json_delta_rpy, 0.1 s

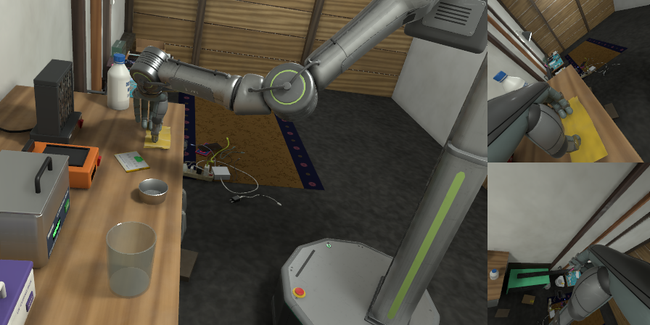R 673 -21 1756, 0 0 -100, 100 0 0, 114, tips 18 -13 147, 25 124 148, 5 125 149, -15 125 145, -33 123 122. L 644 441 819, 0 0 -100, -60 80 0, 46, tips 18 -24 148, 25 -87 149, 5 -88 149, -15 -88 145, -33 -90 130. Camera -11 1275 1365, 36 -79 -50, -85 -49 17

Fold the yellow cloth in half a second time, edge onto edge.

{"left": {"position": {"x": 0.1, "y": 0.0, "z": -2.0}}}
